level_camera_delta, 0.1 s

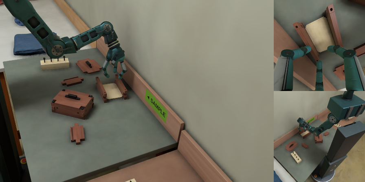R -66 761 1256, -3 100 2, -84 -4 54, 54, tips 0 -36 152, 30 18 153, -30 17 153. Base. Camera 860, 4 56 82, 100 -7 0

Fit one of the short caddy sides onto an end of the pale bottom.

R435491508506480501507t500497500i504502500m497502500 B500500500
